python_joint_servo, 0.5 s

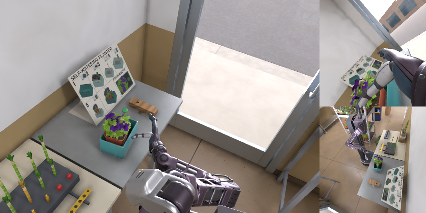R joints -55 25 42 132 132 42 -1, 259 -512 231, 97 -25 0, -25 -96 10, 81, tips 13 -31 89, 18 110 90, 3 111 91, -10 111 87, -26 106 69. Torso joints 741. Base. Camera 67 217 1084, 11 -71 -69, -96 -26 11
arm.servo_j([-0.966, 0.443, 0.725, 2.302, 2.299, 0.736, -0.020])
arm.gripper.move(0.081)
arm.move_thumb(0.013, -0.031, 0.089)
arm.move_index(0.018, 0.110, 0.090)
arm.move_middle(0.003, 0.111, 0.091)
arm.move_ring(-0.010, 0.111, 0.087)
arm.move_little(-0.026, 0.106, 0.069)
torso.move(0.741)
base.move(0.000, 0.000, 0.000)

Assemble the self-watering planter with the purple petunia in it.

finish()
